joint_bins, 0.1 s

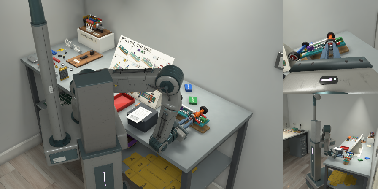R joints 126 70 2 123 117 94 3, -26 -471 73, 46 -89 -1, -86 -44 -26, 13. Torso joints 580. Base. Camera -1190 161 1134, 78 -26 -57, -32 -95 0

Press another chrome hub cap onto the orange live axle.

127 128 129 127 129 127 129 1 128 128 128 128
